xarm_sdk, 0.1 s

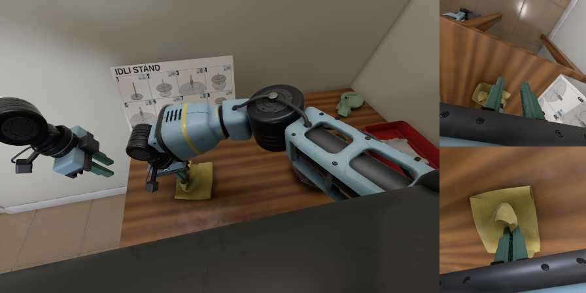R 437 50 37, -3 -32 -95, 13 94 -32, 3. L 450 247 144, 5 -25 -97, 99 16 1, 29. Base. Camera 153 -14 567, 58 -12 -80, -20 -98 0
right.set_servo_cartesian([436.5, 49.8, 36.9, -161.4, 0.9, 172.1])
right.set_gripper_position(23)
left.set_servo_cartesian([450.2, 247.0, 144.2, 179.6, 14.7, 99.3])
left.set_gripper_position(223)
base.move(0.0, 0.0, 0.0)

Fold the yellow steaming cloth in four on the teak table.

right.set_servo_cartesian([437.4, 53.5, 29.3, -161.6, 1.0, 172.2])
right.set_gripper_position(0)
left.set_servo_cartesian([450.2, 246.9, 144.2, 179.6, 14.8, 99.3])
